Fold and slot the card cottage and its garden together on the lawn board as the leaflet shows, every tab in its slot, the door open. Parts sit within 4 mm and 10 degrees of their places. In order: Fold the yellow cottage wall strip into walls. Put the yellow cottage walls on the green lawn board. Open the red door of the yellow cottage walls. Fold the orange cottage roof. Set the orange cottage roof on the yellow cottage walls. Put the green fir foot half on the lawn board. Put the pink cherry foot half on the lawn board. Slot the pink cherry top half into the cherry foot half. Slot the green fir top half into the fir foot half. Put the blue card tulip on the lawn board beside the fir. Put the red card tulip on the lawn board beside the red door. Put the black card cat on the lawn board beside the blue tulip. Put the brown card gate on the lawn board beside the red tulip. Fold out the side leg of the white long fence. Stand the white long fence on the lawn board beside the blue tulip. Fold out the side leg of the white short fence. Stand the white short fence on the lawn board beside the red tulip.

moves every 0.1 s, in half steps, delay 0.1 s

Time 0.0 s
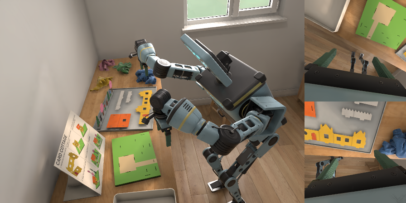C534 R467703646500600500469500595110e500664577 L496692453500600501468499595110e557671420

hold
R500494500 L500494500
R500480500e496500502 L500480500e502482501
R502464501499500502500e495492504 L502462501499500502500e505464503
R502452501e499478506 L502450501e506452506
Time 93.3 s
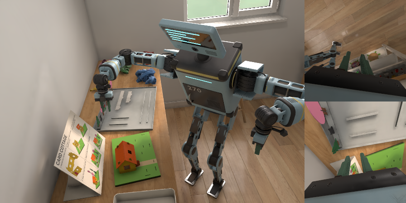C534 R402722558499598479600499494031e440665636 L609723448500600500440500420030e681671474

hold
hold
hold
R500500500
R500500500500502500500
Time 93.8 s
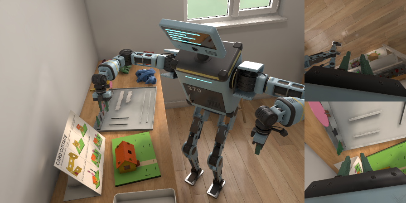C534 R400723559499598479600500492031e440665636 L609723448500600500440500420030e681671474

hold
hold
R472504499
R443510500
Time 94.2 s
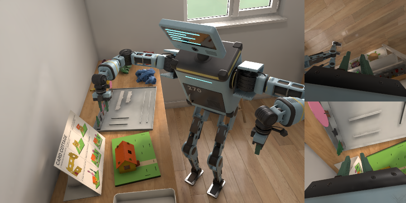C534 R400723559498598479600500491031e440665636 L609723448500600500440500420030e681671474

R431516502
R432522503
R452534501
R477546500e494504480
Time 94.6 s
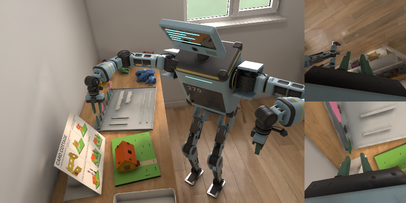C534 R385727559499598479600500491031e437665627 L609723448500600500440500420030e681671474

R493554500e496508488
R499556502e499512494
R502550501e497514493
R501536498498502499500e499508494
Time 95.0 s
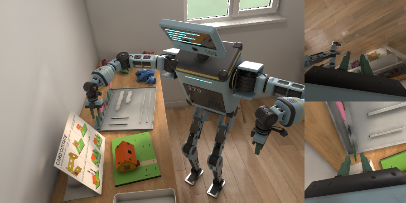C534 R384739559498598479600500491031e436667624 L609723448500600500440500420030e681671474

R500522500
R500506500500500500500
R500500500
R500498500500500500469
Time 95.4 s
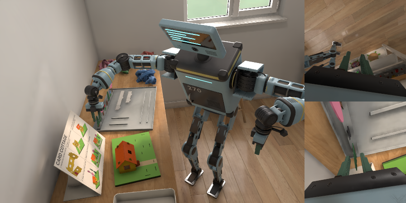C534 R384742559499598479600499491031e436668624 L609723448500600500440500420030e681671474

hold
hold
hold
hold
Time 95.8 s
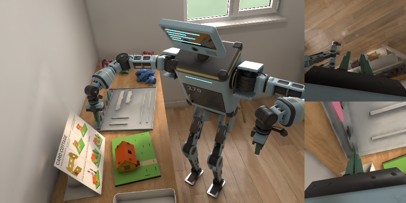C534 R384742559499598479600499491002e436668624 L609723448500600500440500420030e681671474

R500496500
R500492500
R500490500500496500500
R500492500500494500500
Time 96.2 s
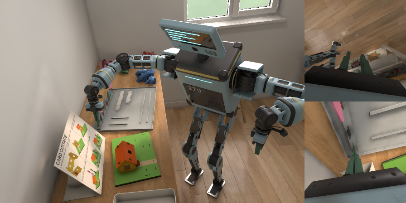C534 R384741559499598479600499491002e436668624 L609723448500600500440500420030e681671474

R500496500500500500500
R500498500500504500500
R500498500500506500500
R500498500500506500500
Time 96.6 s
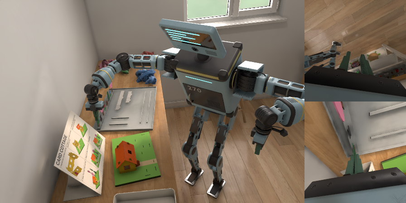C534 R384740559499598479600499491002e436668624 L609723448500600500440500420030e681671474

R500496500500502500500
R500490500500496500500
R500482500
R500476500
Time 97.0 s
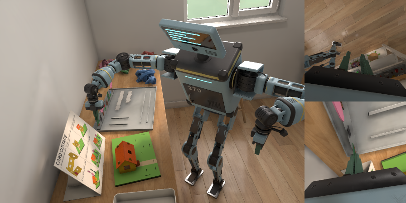C534 R384739559499598479600499491002e436667624 L609723448500600500440500420030e681671474

R500484500
R500494500
hold
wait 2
R514474500
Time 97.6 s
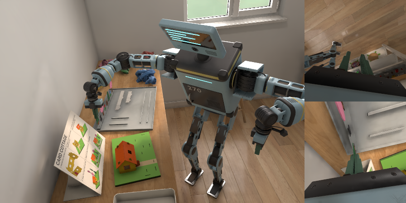C534 R384736559499598479600499491002e436667625 L609723448500600500440500420030e681671474

R532448494
R556448474499496502500
R575466455500492500500
R586484441501490498500e497488493
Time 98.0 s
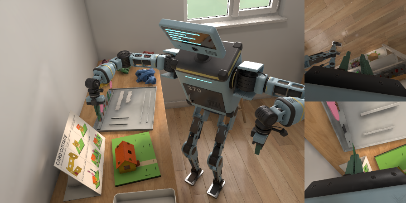C534 R393727555499598479600500493002e437665629 L609723448500600500440500420030e681671474

R593492433500488500500e494486480
R597496431500488500500e494486472
R597496431500488500500e491486461
R595498430500488500500e491486454
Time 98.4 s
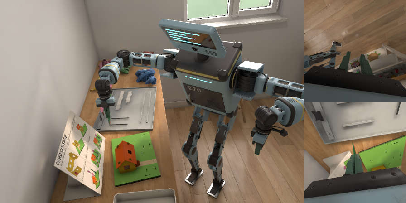C534 R411725542500598479600500500002e437662626 L609723448500600500440500420030e681671474

R596498428500488500500e492484445
R595496430500486500500e491486438
R593496433498488499500e495486436
R582504440498490499500e497488437
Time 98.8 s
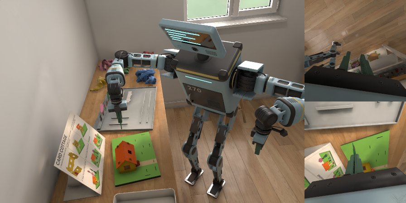C534 R434724525502598480599501511002e434658610 L609723448500600500440500420030e681671474

R567514450500490500500e499490441
R543532468
R520548487
R505548496
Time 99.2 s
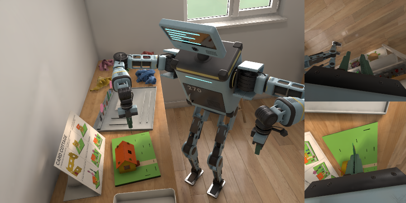C534 R447728516503598480599501517002e434657601 L609723448500600500440500420030e681670474

R500540500
R500524500
hold
hold
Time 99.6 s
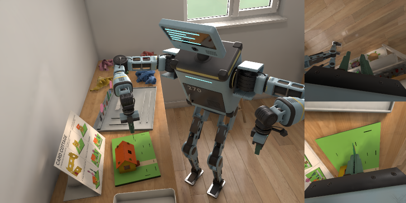C534 R447736516503598480599500516002e434661599 L609723448500600500440500420030e681671474

hold
hold
R502502504499498497500
R507506507
R507508507
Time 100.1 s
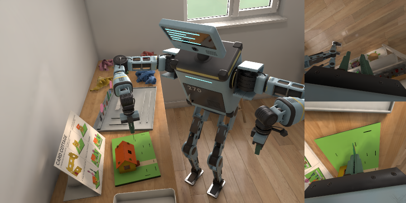C534 R448737516504598479598499517002e434661600 L609723448500600500440500420030e681671474

R506506506
R503504502500498500500
hold
R500500500
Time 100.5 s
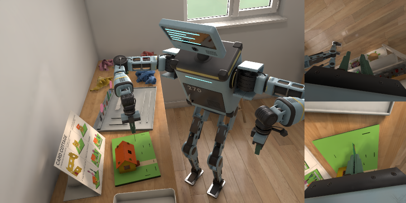C534 R449738517504598479598499518002e434662601 L609723448500600500440500420030e681671474

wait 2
R500502500
R499508502501502498500
R499512502
R500512500
R500512500
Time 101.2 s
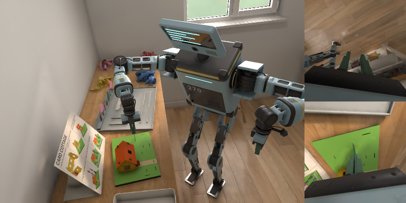C534 R449739517505598480598499517002e434662600 L609723448500600500440500420030e681671474

R500514500
R500512500
R501508498
hold
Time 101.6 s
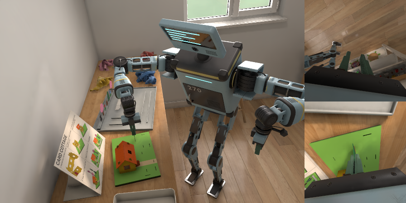C534 R449742517505598480598499517002e434664600 L609723448500600500440500420030e681671474

R500500500500500500500
hold
hold
R500500500500500500514
R500500500500500500512
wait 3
